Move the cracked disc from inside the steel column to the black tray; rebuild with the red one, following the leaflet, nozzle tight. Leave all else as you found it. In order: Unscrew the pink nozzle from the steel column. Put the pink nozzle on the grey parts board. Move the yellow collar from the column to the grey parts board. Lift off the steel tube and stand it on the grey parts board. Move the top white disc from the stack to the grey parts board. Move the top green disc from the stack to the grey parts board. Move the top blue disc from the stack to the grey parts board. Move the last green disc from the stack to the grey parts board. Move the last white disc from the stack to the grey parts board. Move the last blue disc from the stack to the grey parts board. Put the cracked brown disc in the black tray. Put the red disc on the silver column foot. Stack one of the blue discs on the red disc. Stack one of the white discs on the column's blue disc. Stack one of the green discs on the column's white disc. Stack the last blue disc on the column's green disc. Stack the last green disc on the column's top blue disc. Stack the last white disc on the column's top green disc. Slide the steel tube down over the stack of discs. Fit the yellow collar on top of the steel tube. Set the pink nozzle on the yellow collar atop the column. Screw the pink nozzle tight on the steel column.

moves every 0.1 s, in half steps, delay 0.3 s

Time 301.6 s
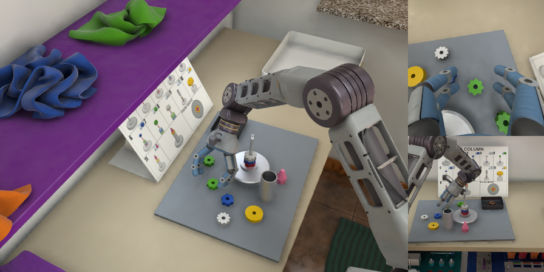C545 R502724435467580449416500554066t518459647i518541647m482541646r482459646e565620403

R500504500t500506500i500495500m500490500r500505500
Rt500506500i500495500m500495500r500505500
Rt500503499i500496499m500497499r500504499
Rt500510497i500485496m500487496r500515496
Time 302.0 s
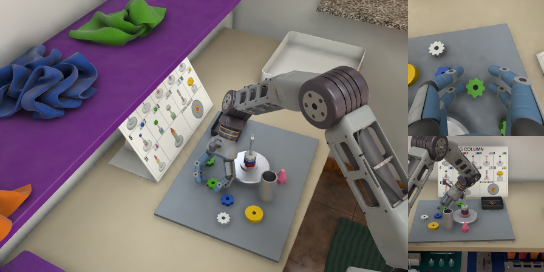C545 R502729435467580449416500554041t518472647i518529647m482529647r482471647e564622405

R500496500t500515494i500477491m500478491r500524491
R500478500t500513495m500478492r500524491
R501456502t500492503i500509504m500499501r500502501
R503434503m500499501
